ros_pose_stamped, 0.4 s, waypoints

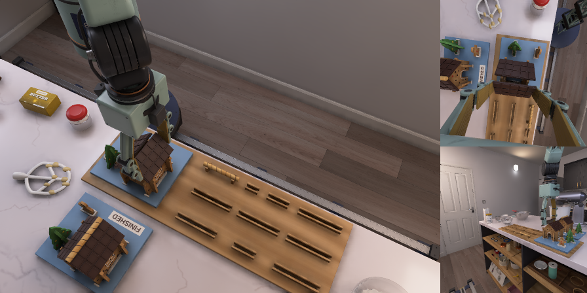R 770 272 145, -1 -2 -100, -86 52 0, 111. Base. Camera 1246 427 892, -55 2 -84, 4 100 0
pose: {position: {x: 0.7695, y: 0.2721, z: 0.1447}, orientation: {x: 0.492, y: -0.870, z: 0.006, w: 0.008}}
gripper: {position: 0.1106}
base: {forward: 0.0000, left: 0.0000, turn_left: 0.000}

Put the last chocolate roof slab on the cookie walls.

pose: {position: {x: 0.7684, y: 0.2692, z: 0.1384}, orientation: {x: 0.492, y: -0.870, z: 0.002, w: 0.006}}
gripper: {position: 0.1087}
